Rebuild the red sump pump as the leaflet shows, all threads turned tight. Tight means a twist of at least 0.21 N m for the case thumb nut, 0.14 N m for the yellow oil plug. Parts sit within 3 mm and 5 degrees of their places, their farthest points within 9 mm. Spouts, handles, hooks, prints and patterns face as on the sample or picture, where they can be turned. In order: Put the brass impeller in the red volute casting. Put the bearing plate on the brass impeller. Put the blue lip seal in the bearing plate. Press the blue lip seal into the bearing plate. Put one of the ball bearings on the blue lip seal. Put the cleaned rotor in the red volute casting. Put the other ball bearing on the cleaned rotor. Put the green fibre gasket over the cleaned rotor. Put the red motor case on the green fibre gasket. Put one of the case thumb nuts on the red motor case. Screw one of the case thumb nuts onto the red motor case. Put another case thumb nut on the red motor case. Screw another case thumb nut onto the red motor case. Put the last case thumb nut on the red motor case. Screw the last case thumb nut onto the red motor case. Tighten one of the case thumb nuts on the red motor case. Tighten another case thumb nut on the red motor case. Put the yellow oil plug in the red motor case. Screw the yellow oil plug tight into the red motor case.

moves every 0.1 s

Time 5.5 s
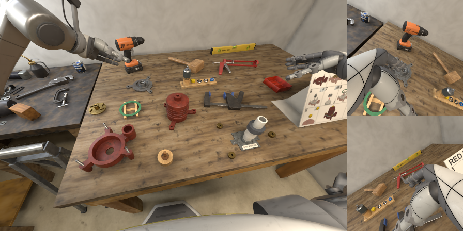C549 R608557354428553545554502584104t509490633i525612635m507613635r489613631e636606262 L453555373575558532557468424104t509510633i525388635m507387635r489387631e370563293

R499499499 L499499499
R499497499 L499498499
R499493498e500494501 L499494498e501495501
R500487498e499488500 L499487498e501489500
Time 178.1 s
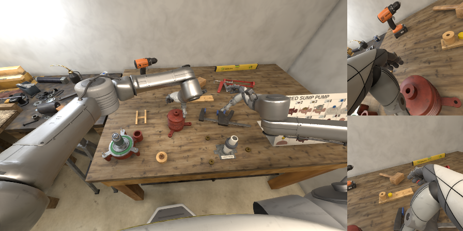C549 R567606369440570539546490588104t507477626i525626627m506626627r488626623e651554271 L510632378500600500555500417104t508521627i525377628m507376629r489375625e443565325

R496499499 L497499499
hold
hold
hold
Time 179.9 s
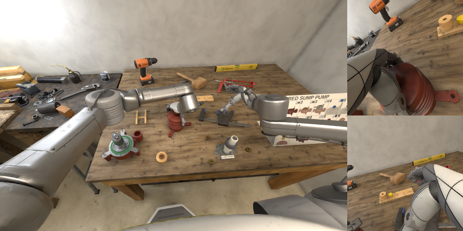C549 R566606369440570539546490588104t507477626i525626627m506626627r488626623e651555272 L509651378500600500555500417104t508519627i525378629m507377629r489377626e446574323

Li500505503m500506503
Lt500496503i500506503m500505503r500506503
Lt500501499i500507503m500506503r500506503
Lt500503498r500506503
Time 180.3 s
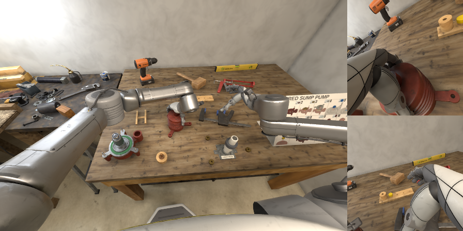C549 R566606369440570539546490588104t507477626i525626627m506626627r488626623e651555272 L509651378500600500555500417104t508516629i525385633m507384634r489384630e446574323

Lt500503498i500504502m500505502r499505502
Lt500498501i500499500m500505501r499505501
Lt500496503i500499500m500505501r500505500
Lt500496503m500505500r500504500
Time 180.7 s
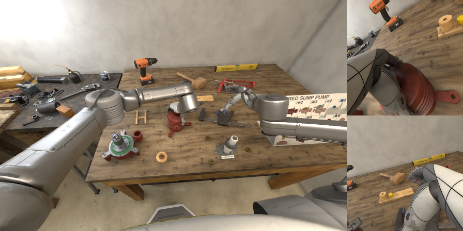C549 R566606369440570539546490588104t507477626i525626627m506626627r488626623e651555272 L509651378500600500555500417104t508516630i525383633m506390635r489391632e446574323

Lt500495503m500501500r500504500
Li500503501
Lt500472504i499518505m500508501
Lt502445501i499533506m500517500r500507501
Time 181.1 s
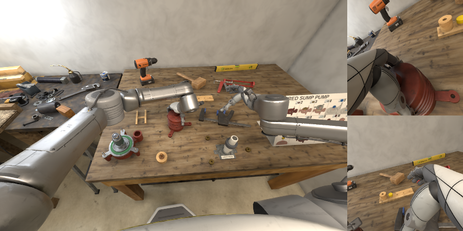C549 R566606369440570539546490588104t507477626i525626627m506626627r488626623e651555272 L510651378500600500555500417104t508515631i525385634m506390635r488393631e446574323

Lt505425491i498545504m500525499r501511501
Lt504432491i497543503m500526499r501513501
Lt503434491m500527499r501514501
Lt503434491
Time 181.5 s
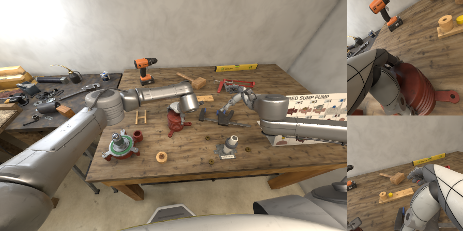C549 R566606369440570539546490588104t507477626i525626627m506626627r488626623e651555272 L510651378500600500555500417099t509506633i526391635m507391635r488394632e446574323

Lt503434491
Lt503434491i497537503
Lt503433491
Lt503433491
Lt503433491
Lt503433491i497539503
L499500499t503434491
L499497499t502434491
L499492499t502434491
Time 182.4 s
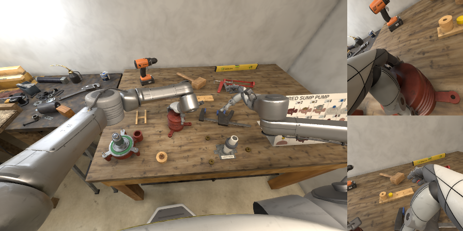C549 R566606369440570539546490588104t507477626i525626627m506626627r488626623e651555272 L510651378500600500555500417100t509507633i526390636m507391636r488394632e446574323

L499485499t502434491
L499479499t502433490
L499477498t502434490i496535502r502513501e498493502
L499478497t505432489i496538501m499522499r501510501
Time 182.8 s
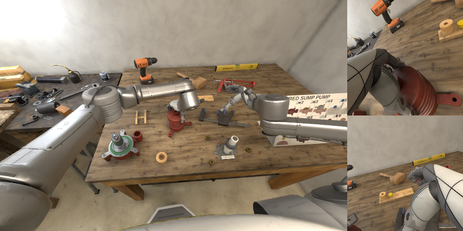C549 R566606368440570539546490588104t507477626i525626627m506626627r488626623e651555270 L509645377500600500555500417095t509506633i527397637m507392636r487394632e445572323

L499485498t505432489i496533501
R499498497 Lt505432489i496534500r502509501
L500493498500500500500t505432489
L499487498t505432489
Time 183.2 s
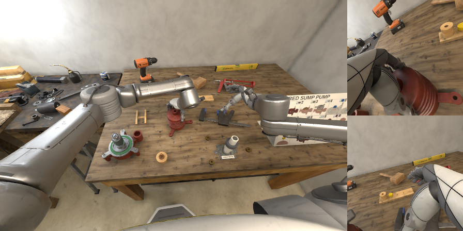C549 R566606368440570539546490588104t507477626i525626627m506626627r488626623e651554271 L510643377500600500555500417095t509506633i527397637m507392636r487393632e444571323

Lt505432489r502509501
Lt504433488
L497496496t504435488i495538495m499531496r501509500
L488497495498500501500t508442471i496541484m498540492r500506499
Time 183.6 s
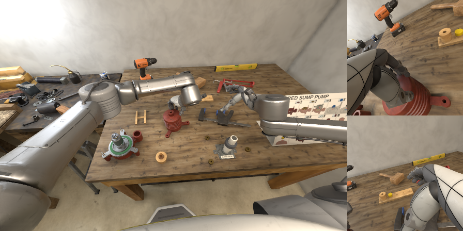C549 R566606369440570539546490588104t507477626i525626627m506626627r488626623e650555272 L510638378500600501555501416024t518457631i525423639m507410635r489402633e443568325

L483489494498501501500t505462474i497537482m499534493r500506499
L482480492499503500500t502477481i498530484m500530494r500508499
L483473488499504500500t501479485r500509499
L490478489499503501500t502478484i498532485r500510499
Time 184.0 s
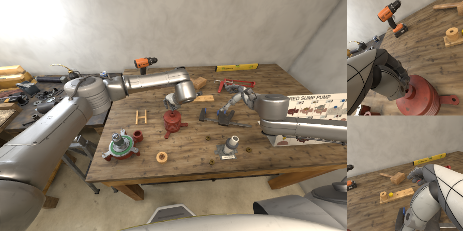C549 R566606368440570539546490588104t507477626i525626627m506626627r488626623e651555271 L504631374500600500552500414000t521441624i523435633m506448628r489411631e436563325

L497490494t495525510i502496502m500489507r500501500
Lt496521510i501497502m500491508r500501500
Lt496517510i500500502m500495507r500503500
Lt499506504i500502501m500501502r500505500
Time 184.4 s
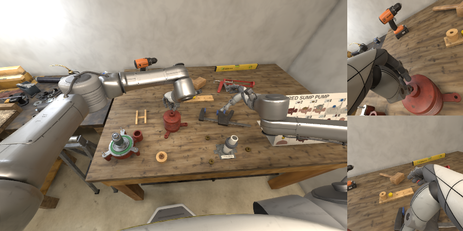C549 R566606369440570539546490588104t507477626i525626627m506626627r488626623e650555272 L503629374499600499551500414004t517457632i525434635m507440635r489414631e434562326

Lt500497501i500505500m500505500r500505500
Lt501495500i500506500r500504500
Li500506500r500505500
Lt501497500i500506500
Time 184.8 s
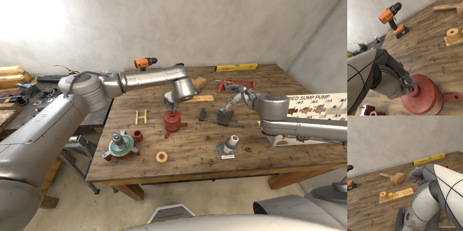C549 R566606369440570539546490588104t507477626i525626627m506626627r488626623e651555272 L503629374499600499551500414000t517456635i525440636m507445636r489421631e434562326

Lt501490496i499507497m500503498r500505500
Lt501487495i499506497m500502498r500502501
Lt496516503i502478502m501472504r500479500
Lt490558498i503444496m502440496r500447488
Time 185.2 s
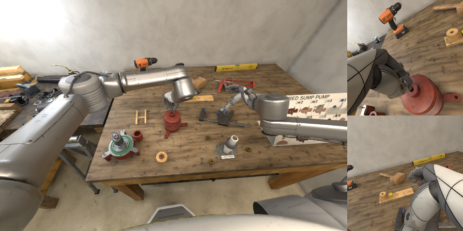C549 R566606369440570539546490588104t507477626i525626627m506626627r488626623e651555271 L503629374499600499551500414000t518453634i525440635m507441636r489421632e434562326

Lt488583484i501420479m500421481r500439480
Lt491567480i500440478m499438475
Lt496537481i497470483m498468480
Lt498516489i498490492r500492493
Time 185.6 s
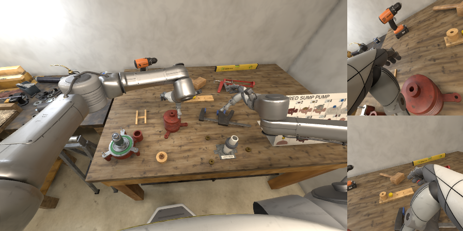C549 R566606369440570539546490588104t507477626i525626627m506626627r488626623e651555272 L503629374499600499551500414104t507522626i527365618m507363618r489363614e434562326

Lt499515489i498494495m499497496
hold
hold
L499490498m500499500
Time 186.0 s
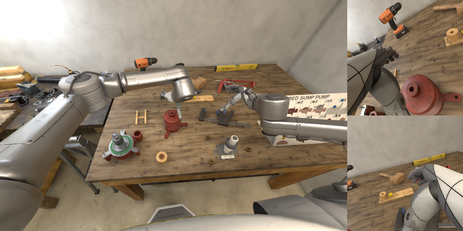C549 R566606369440570539546490588104t507477626i525626627m506626627r488626623e651555272 L503629374499600499551500414104t506539615i525358612m506358612r489357609e434562326

L499482498
L499481499t500501499
L498485499
L499491499
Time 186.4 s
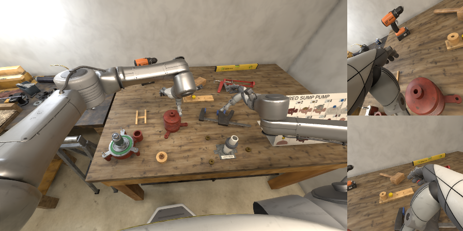C549 R566606369440570539546490588104t507477626i525626627m506626627r488626623e651555272 L503622374499600499551500414104t506539615i525358612m506357612r489357609e434557326

hold
L499499499
hold
hold
L499499498
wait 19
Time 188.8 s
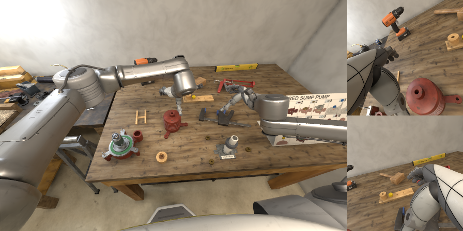C549 R566606369440570539546490588104t507477626i525626627m506626627r488626623e651555272 L503621374499600499551500414104t506539615i525358612m506357612r489357609e434557326

R499498498e500502501 L499498499e502503500
Re500502501 Le501504501
R499498499
Re500504501 L499498498e501506501
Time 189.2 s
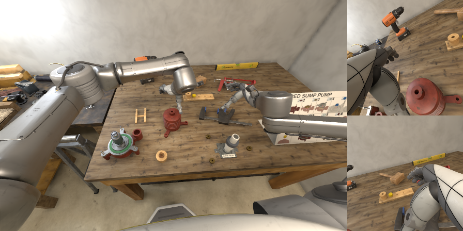C549 R566602369440570539546490588104t507477626i525626627m506626627r488626623e651552272 L503618374499600499551500414104t506539615i525358612m506357612r489357609e433555327

Re500504500 Le501508501
Re500505500 Le501510501
Re500505499 Le501509501
Re500506499 Le501509501
